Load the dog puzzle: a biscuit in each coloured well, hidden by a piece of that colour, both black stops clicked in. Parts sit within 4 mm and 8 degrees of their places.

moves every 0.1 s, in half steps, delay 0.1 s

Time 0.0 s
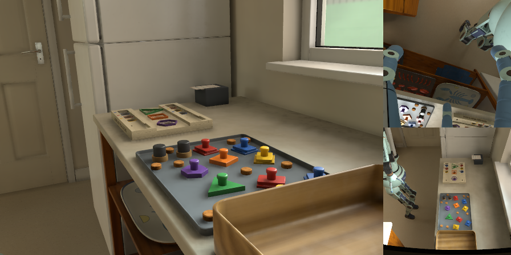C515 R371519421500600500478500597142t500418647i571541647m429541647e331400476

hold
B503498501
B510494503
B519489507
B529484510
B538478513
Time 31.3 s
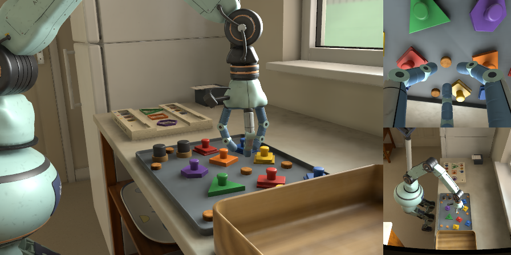C515 R529563441500600500495500600037t500473647i523513647m477513647e460450455

hold
R501512498
R502526496
R502540495
R502550496t500506500i495498500m504497500
R501546498
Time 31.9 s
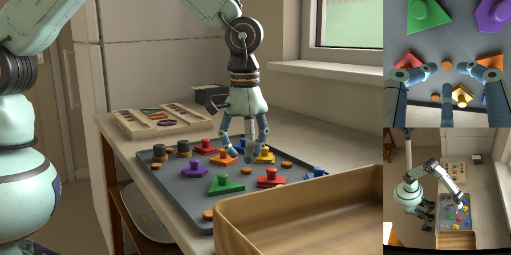C515 R530570440500600500495500600037t500473647i523513647m477513647e463454454

R500532500t500506500i495498500m505498500
R500518500t500506500i495497500m505498500
Rt500506500i495497500m505498500
Rt500506500m504497500
Rt500502499i498499499m502499499
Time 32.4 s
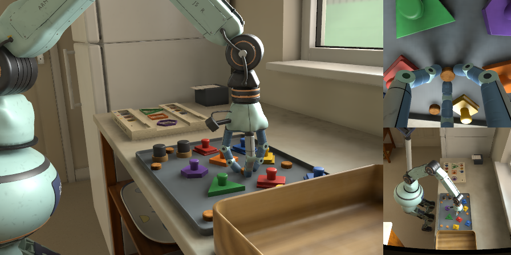C515 R530575440501600500495500600022t500482647i517510647m483510647e465456454

Rt500504498i494496497m506496497
Rt500504497
R498502499
R498492499t500503498i496498498m504498498
R499478502t500501500i499499500m501500500
R499456508
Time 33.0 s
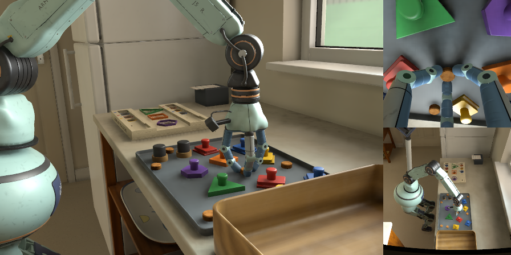C515 R530574440500600500495500600021t500483646i516509647m483510647e464455454

R496442518
R487446544i498499499m502499499
R481460572
R476476592
R474492598
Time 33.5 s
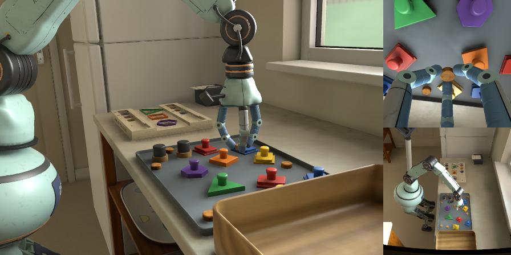C515 R526562452501600500495500600022t500482647i517510647m483510647e456447461

R472498601
R470500605
R471500603
R472500606
R472500606
